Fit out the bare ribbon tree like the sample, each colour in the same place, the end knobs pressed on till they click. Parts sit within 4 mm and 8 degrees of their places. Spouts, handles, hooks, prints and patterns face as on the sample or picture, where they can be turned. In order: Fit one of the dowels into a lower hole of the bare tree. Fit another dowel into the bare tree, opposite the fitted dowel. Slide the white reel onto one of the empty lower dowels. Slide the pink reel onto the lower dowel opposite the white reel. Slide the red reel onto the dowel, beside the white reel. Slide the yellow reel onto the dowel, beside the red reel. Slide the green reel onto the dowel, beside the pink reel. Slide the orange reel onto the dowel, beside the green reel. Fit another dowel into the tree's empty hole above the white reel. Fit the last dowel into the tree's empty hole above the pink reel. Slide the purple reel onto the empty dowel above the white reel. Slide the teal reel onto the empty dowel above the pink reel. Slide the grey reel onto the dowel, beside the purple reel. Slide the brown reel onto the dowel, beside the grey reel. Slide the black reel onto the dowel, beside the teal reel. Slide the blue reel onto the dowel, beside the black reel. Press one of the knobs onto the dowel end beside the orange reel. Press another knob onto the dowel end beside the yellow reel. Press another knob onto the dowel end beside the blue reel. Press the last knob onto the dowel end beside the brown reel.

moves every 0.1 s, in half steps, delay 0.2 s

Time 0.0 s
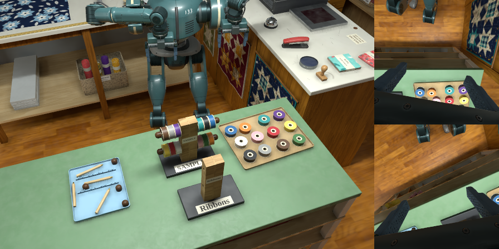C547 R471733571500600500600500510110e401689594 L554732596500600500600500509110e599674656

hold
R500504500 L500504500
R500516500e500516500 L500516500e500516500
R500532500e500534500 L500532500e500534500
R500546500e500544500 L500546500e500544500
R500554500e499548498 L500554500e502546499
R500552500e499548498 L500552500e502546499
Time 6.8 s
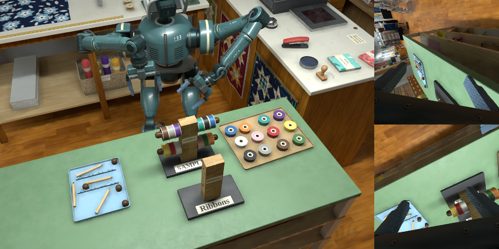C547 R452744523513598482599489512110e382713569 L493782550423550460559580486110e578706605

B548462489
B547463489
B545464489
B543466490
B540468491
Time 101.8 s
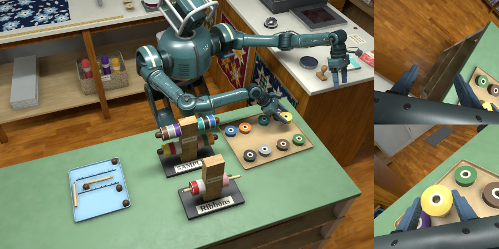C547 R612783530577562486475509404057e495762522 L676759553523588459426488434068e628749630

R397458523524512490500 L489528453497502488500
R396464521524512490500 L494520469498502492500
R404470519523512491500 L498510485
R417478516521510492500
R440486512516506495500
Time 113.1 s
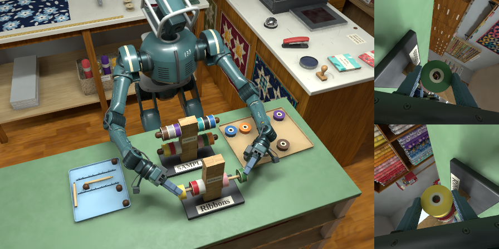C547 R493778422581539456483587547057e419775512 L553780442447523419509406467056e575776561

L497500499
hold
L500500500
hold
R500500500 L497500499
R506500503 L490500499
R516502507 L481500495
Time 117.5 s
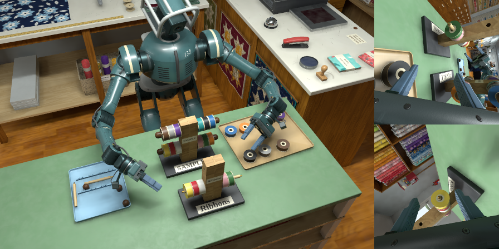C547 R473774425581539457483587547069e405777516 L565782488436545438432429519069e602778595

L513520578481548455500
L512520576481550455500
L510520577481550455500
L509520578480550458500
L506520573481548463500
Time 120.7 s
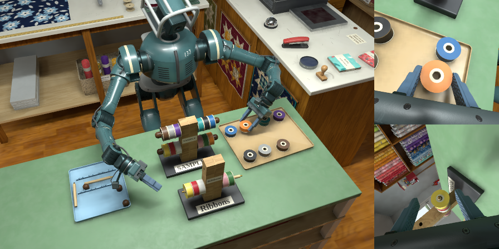C547 R473774425581539457483587547069e405777516 L568795525443576469451499587056e608773614

L503464457517448534500
L499470450518446538500
L496472442520446542500
R496500498 L493476437521448544500
R488500495 L491478433521450544500
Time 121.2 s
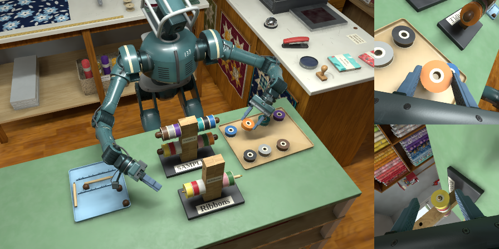C547 R473774425581539457483587547069e405777516 L568785516440567455425473560056e608773611

R474500492 L489480433522452545500
R462500487 L488482428521454548500
R460500486 L484486424519456549500
R468500489 L482488421517460550500
R483500494 L482488421518462552500
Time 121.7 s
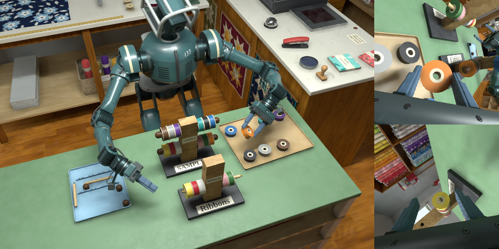C547 R469774423581539457483587547069e404776515 L566779498440552439427433515056e605776602

L482490418519464553500
R500500500 L480490417518466554500
L479490415518468554500
L479494420517472553500
L482494425515476549500
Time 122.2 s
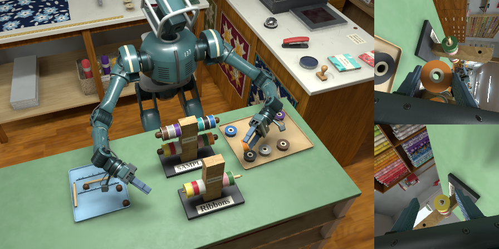C547 R464774422581539457483587547069e404774515 L560776476442535426467407482056e598779588

L486496444510482538500
L490498462506488526500
L496498481503494512500
L500498496
hold
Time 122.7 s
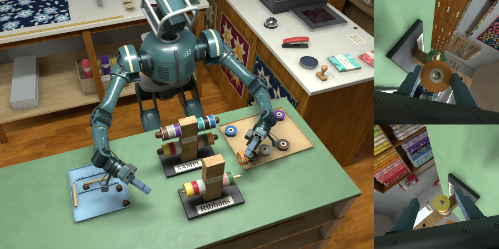C547 R464774422581539457483587547069e404775515 L556775458446522419510406468056e588781576

hold
hold
hold
L502504492
L502508480
L504512463501500497500
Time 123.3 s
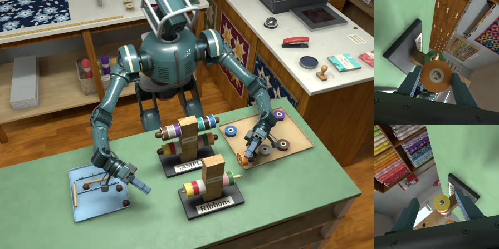C547 R464774422581539457483587547069e404775515 L556775458446522418510406468056e588781575

L509516451
L509520448
L505518453
L497512467501498497500
L491506480
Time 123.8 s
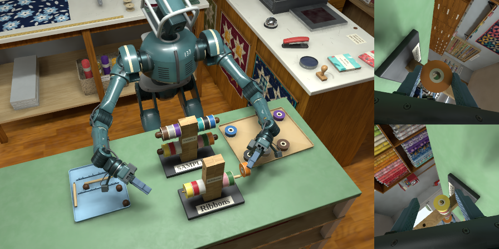C547 R464774422581539457483587547069e404775515 L558779446446523419509406467056e579777565

L486502487
L481502490
L480500493
L481500495
L484500496
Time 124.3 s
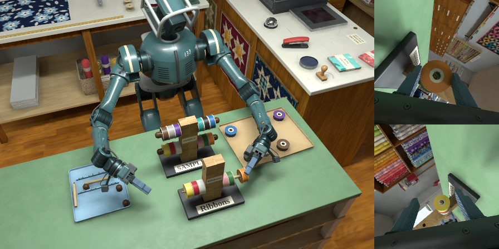C547 R464774422581539457483587547069e404775515 L554780442447524418508406467056e575776561

L489500497
hold
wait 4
L503500501
hold
hold
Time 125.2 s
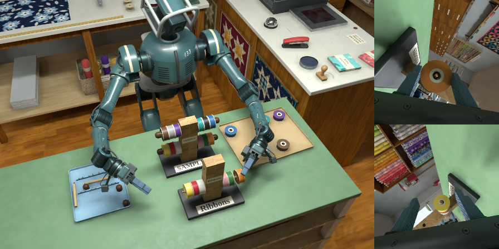C547 R464774422581539457483587547069e404775515 L551780442447524419508406467056e574776561

hold
L492500498
L482502497
L472502495
L471502494
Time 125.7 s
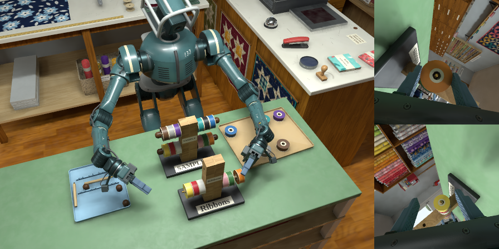C547 R464774422581539457483587547069e404775515 L551780442447524418508406467056e574776561

L478502494
L486500496
L486500496500502500500
L487500498
hold
hold
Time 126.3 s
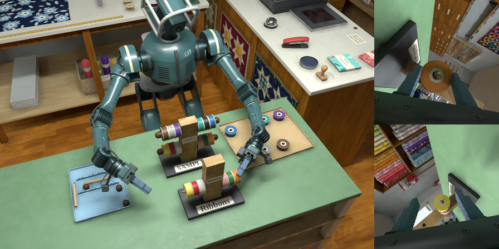C547 R464774422581539457483587547069e404775515 L547781441448524418509406467056e573777560

L489500497
L493500500
L497500499
L501500502
L504500502
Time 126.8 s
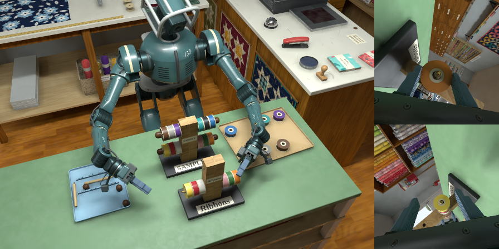C547 R464774422581539457483587547069e404775515 L547781441448524418509406467056e573777560

L505500501
hold
L503500501500500500513
hold
hold
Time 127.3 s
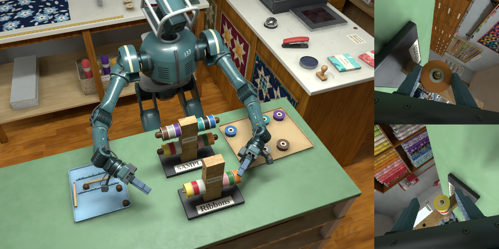C547 R464774422581539457483587547069e404775515 L548781441447524419508406467060e573776560

hold
hold
L503498505
L508496514
L518492527
R499500503502498503500 L526484540
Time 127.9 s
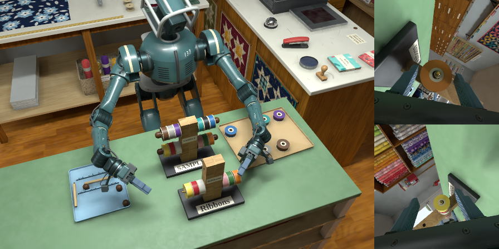C547 R464774422581539457483587547069e404775515 L548780442447524419508406467069e574777561

R495502512503496510500 L532466551
R494502522505492516500 L531450558
R489506532507488524500 L525432559502502499500e550488543
R485508539508486530500 L520422558
R483508542508486534500 L518416559500502500500
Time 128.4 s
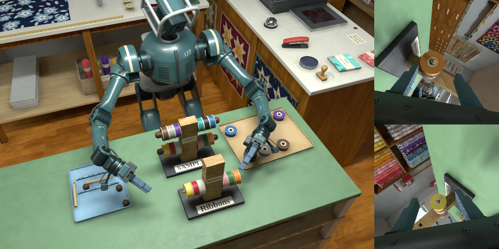C547 R463774424580545460476584548069e403773515 L555774453447524418508406467069e585778571

R480508546509484536460 L520418562500502500463
R479510547508484534460 L520422567502504499500
R477512548507484535460 L520424570
R475512549507484535460 L521430576
R475512552507482535460 L524438581502502499500
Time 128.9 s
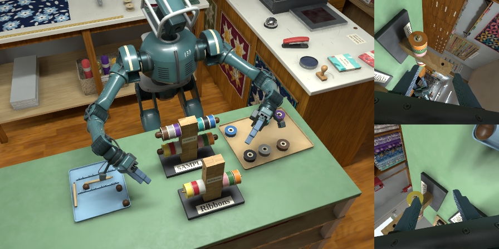C547 R459777435567570475446569549057e399767515 L560753469446525420507406466060e597771581

R471514554507482535461 L525452587
R470514557504482535500 L523462591502504499500
R470514559504480535500 L523482595502504499500
R470514564503478533500 L524498597502504499500
R469512569502476531500 L521516592
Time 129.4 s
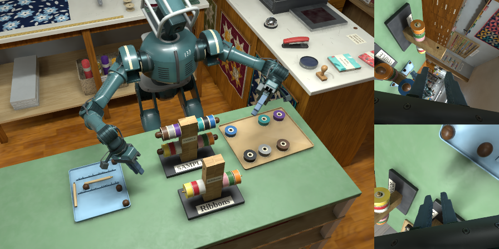C547 R451780451541591488418542540008e394763516 L567737494445527421506407464032e608765601

R467510575501474530500 L518524582502502499500
R467510579500472528500e451478526 L512524560502502499500
R469510585500470523500e447468528 L508518537
R472506583501472518500e451476531 L505512516
R478504578502474515500e461480528
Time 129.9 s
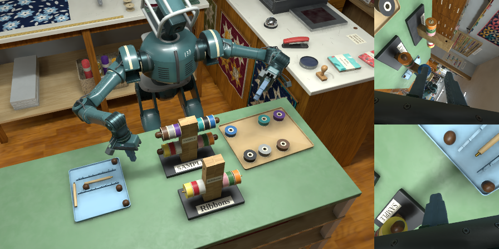C547 R443783469518598494404519521000e386760520 L572740514444528422505407463032e611763621

R485502557501480509500e473482521
R490502538502486503500
R497500518
R499500505501498502500
hold
